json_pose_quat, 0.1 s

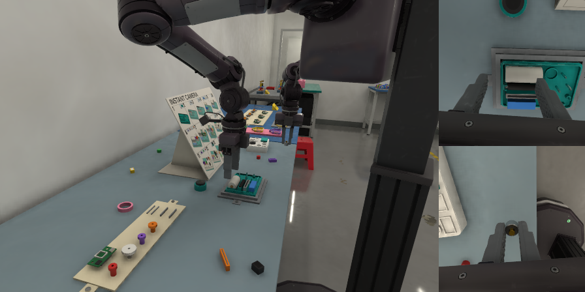R 316 -326 61, 0 0 -100, -94 -34 0, 16. L 291 123 78, 0 0 -100, 29 -96 0, 62. Base. Camera -124 741 391, 57 -76 -31, -80 -61 3
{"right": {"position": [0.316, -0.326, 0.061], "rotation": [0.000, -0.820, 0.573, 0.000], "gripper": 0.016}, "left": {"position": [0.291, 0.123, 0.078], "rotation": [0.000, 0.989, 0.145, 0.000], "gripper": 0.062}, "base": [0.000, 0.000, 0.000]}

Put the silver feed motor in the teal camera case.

{"right": {"position": [0.315, -0.295, 0.076], "rotation": [0.001, -0.820, 0.573, 0.000], "gripper": 0.000}, "left": {"position": [0.292, 0.160, 0.083], "rotation": [0.000, 0.997, 0.077, -0.001], "gripper": 0.032}}
